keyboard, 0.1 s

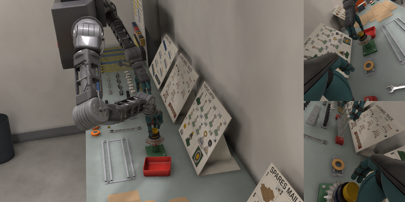R -67 895 1636, 1 100 -1, 36 1 93, 56, tips 15 12 124, 23 82 125, 6 83 125, -10 40 66. L -121 842 1956, 1 100 0, -48 1 88, 96, tips 15 12 123, 23 -106 124, 6 -106 125, -10 -40 66. Camera 1024, -4 41 91, 100 9 0

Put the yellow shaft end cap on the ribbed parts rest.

R> x5 thumb 0 7 0 index 0 -6 0 middle 0 -6 0
